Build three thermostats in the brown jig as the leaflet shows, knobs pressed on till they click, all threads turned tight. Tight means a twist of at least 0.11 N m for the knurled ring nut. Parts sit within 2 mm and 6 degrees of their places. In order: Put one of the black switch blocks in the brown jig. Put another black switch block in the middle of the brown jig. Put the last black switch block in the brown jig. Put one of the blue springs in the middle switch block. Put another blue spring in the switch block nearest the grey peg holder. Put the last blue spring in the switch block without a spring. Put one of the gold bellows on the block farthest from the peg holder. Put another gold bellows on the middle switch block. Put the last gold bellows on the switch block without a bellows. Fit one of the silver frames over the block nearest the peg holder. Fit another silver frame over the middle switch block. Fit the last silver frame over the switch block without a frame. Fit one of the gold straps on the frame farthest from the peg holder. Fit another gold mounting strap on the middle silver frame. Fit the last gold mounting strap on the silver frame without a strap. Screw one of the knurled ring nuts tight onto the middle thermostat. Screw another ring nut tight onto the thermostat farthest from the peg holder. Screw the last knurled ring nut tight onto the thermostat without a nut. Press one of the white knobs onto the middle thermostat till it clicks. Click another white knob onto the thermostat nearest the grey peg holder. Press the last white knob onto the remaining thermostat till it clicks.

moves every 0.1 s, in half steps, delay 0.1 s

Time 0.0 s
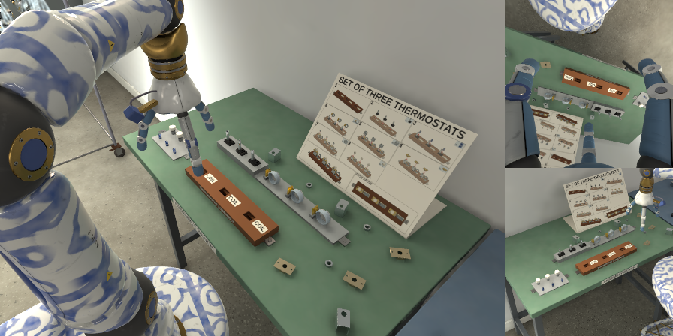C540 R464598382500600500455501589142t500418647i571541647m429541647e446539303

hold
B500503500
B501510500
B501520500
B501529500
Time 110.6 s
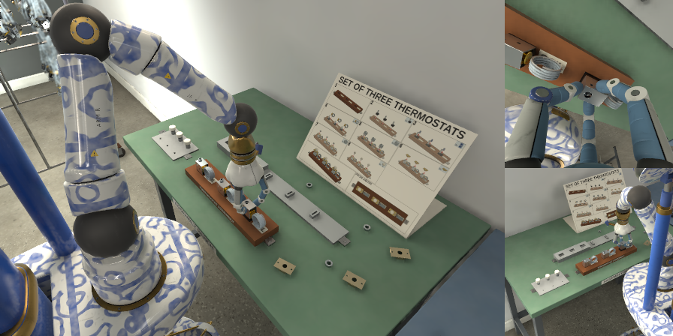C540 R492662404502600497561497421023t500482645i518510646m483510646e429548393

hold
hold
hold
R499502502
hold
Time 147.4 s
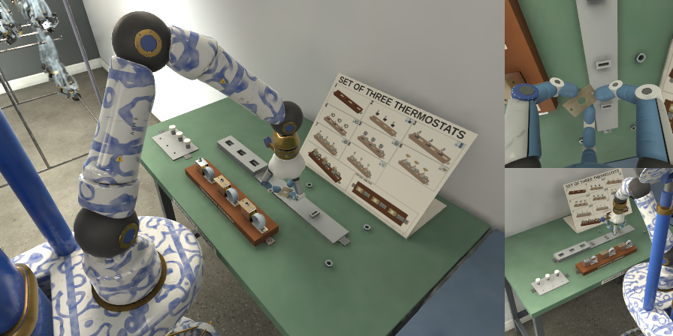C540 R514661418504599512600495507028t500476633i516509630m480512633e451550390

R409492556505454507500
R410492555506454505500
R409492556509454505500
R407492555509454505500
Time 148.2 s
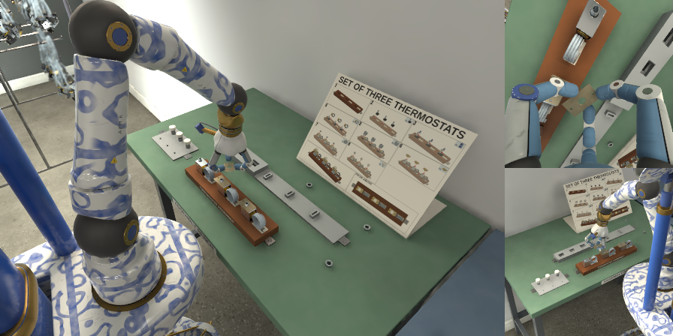C540 R474658442488597521573494568029t500476633i517510631m480512633e441545383

R410492555513456501500m503496498
R416496551513460501500i499500499
R437502538511470502500m504495497
R461508524507480501500t500504498e493506515
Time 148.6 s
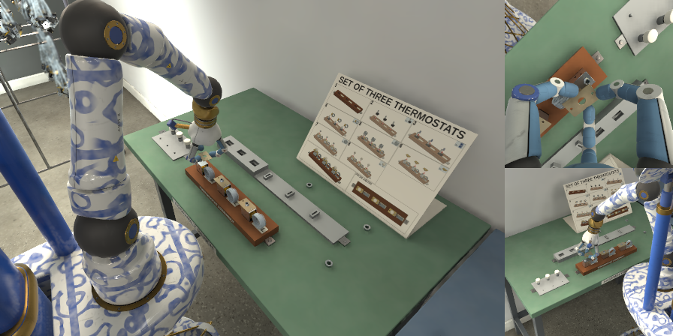C540 R456657452481595524550488586029t500476633i516510631m480512633e438545384

R482506511i499499500m505495497
R495502503502498501500t500503498i500500501m503496497
Rm503496498
hold
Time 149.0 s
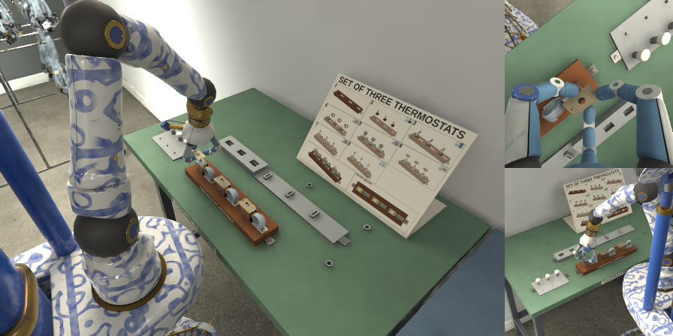C540 R454658454480595525546487588028t500476633i516509631m480512633e438545385

hold
R503506500502496501500
R506514500502494501500
R503516500
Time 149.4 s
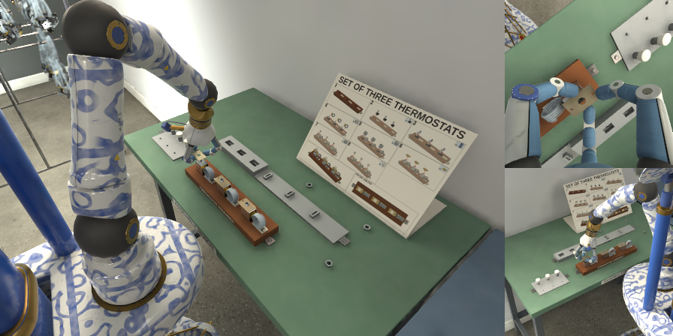C540 R454660454479594525544486589029t500476633i516510631m480512633e439546386

R500514500
R500508500
hold
hold
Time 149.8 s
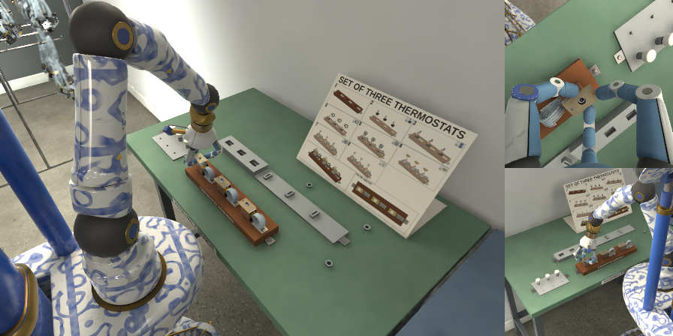C540 R454662454479594525544486589029t500476633i516510631m480512633e439547388

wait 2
R500500500501500498500
R500502500503500497500
hold
R500504500
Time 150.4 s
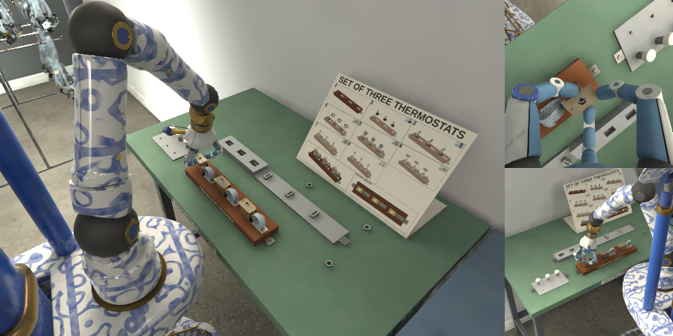C540 R454662454480594526544485588029t500476633i516510631m480512633e439546387

R500504500
R501504498
hold
R500502500
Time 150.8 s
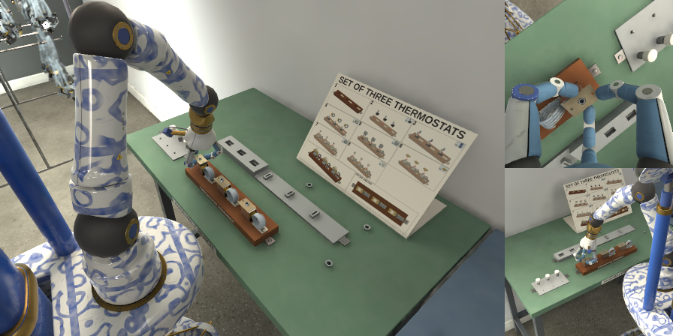C540 R454663454480594526544485588029t500476633i516510631m480512633e439547388

hold
hold
hold
R500504500
R500508500t500502499m502497499
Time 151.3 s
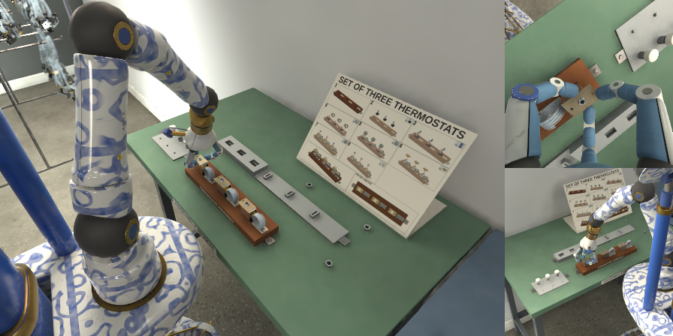C540 R454663454480594526544485588029t500476633i516510631m480512633e440547388

Rt500501500m501499500
Rt500499500m499500500
Rt500498500i501501500m498501500
Rt500497500i502501500m498501500
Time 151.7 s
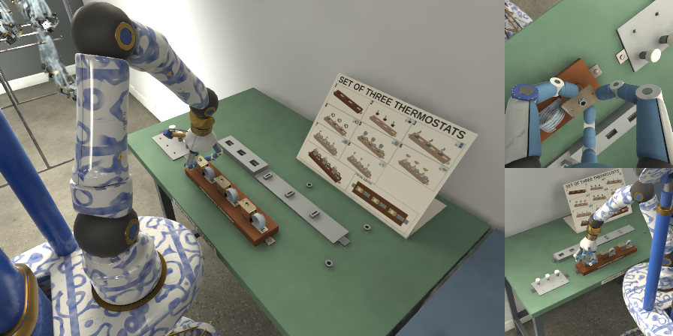C540 R454664454480594526544485588030t500475633i516510631m479513633e440547388

Rt500497500i503502500m497501500
Rt500497500i506503501m497502500
Rt500499500m498501500
Ri504502501
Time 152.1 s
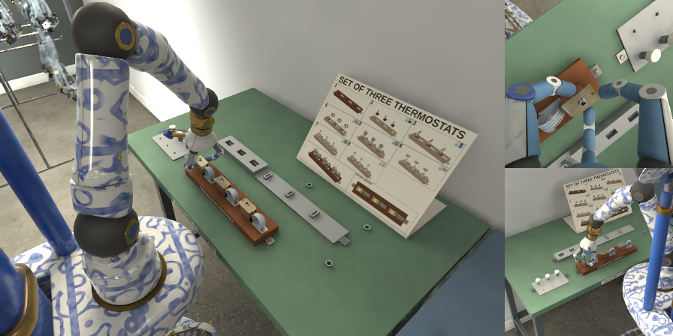C540 R454664454480594526544485588038t500471633i521512632m476514633e440547388

hold
Ri502501500m500500499
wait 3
R503476500t500504500i498499500m502498500
R511456496500496497500t500505500i496498500m504497500
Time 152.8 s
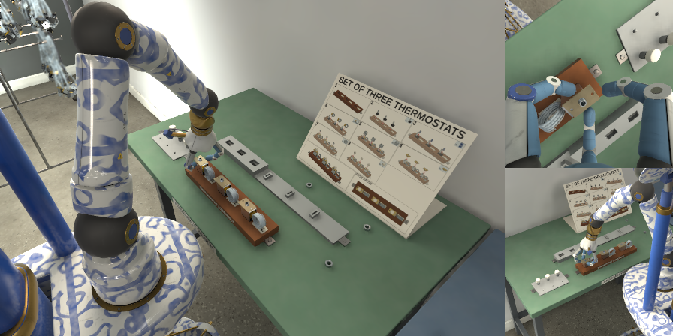C540 R454664454480594526544485589040t500472633i524514632m476514632e439546387

R543458490498486493500
R580472484496476489500t500501499i498499499m502499499
R601494482496472486500t500500499i499499500m501499500
R605510477495470485500i499499499m502499499
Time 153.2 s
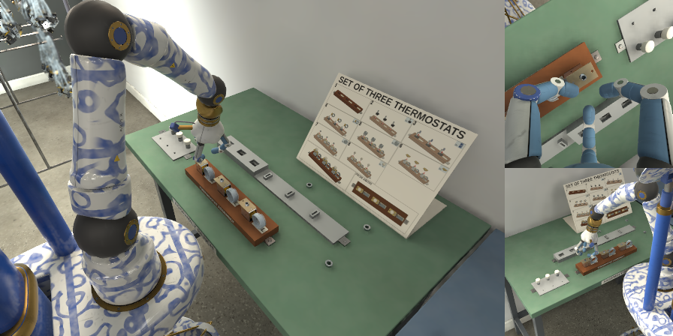C540 R466656451483596523532483593031t500476632i521512632m480512632e442546386

R605516477493468486500t500502499i496498498m504497498
R608518477493468486500t500500501i499500500m501500500
R605518477493468486500t500502499i497499499m502499499e539528531
R605518477493468486500t500500501i501501502m498501502
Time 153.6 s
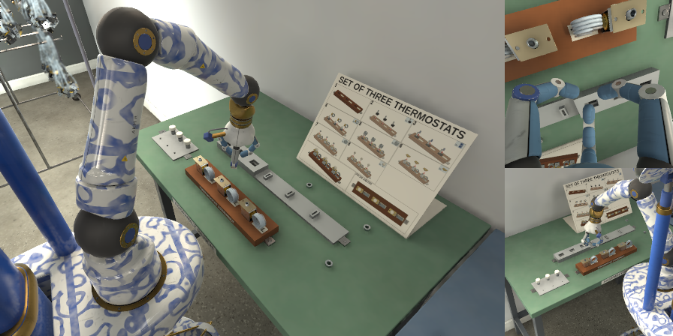C540 R489660447487598515507486599028t500477632i519511631m482510631e452552392

R605518480493468486500
R606518478492468488500
R605518477492468488500m499501500
R603518479494468489500i501500500
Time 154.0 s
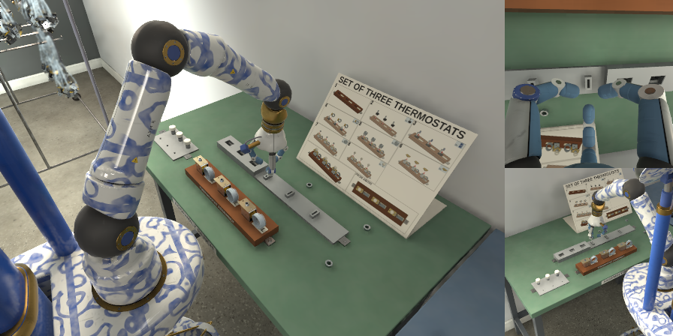C540 R513663442493599507481492598029t500477633i519512633m481511633e463560398

R603518479492470491500
R595520479492472491500
R571522485494478492500
R545520491497486495500
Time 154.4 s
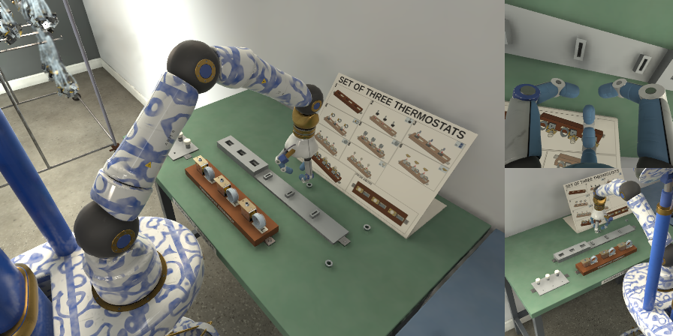C540 R534668438498600501460499592030t500477633i520512633m480512632e475569400

R521512497500492497500
hold
hold
hold
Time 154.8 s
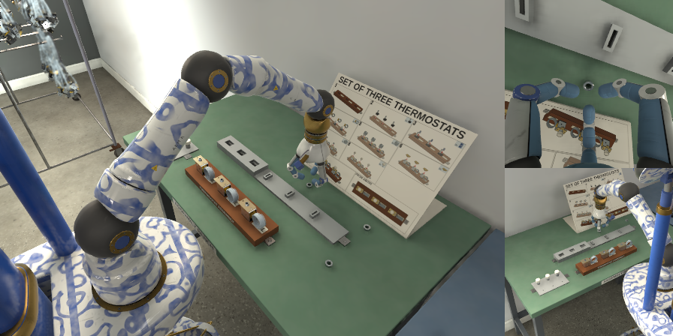C540 R539670437500600500455500589030t500477633i520512633m480512632e477571400

hold
hold
R500510500
R503522500e502512513
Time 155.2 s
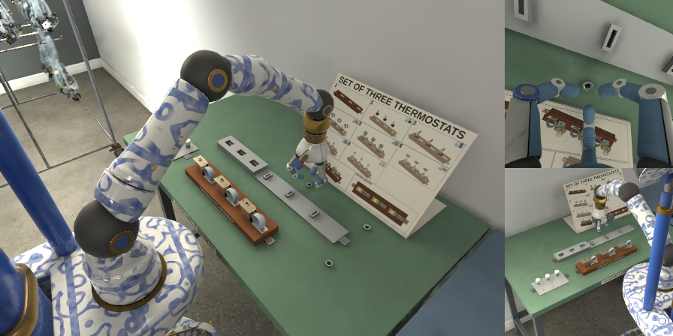C540 R538671437500600500455500589030t500477633i520512633m480512632e477571400

R503530500e504516514
R500532500e505514510
R498528499e506512505
R500518500e505508504
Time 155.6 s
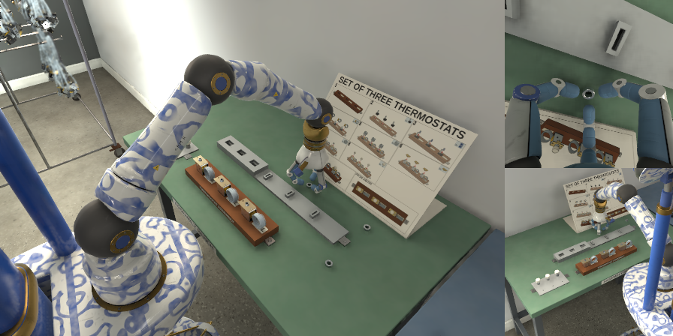C540 R539677437500600500455500589030t500477633i520512633m480512632e478575402

R500508500e502502501
hold
hold
Rt500503500i498499500m502499500
Rt500505500i496498500m504497500
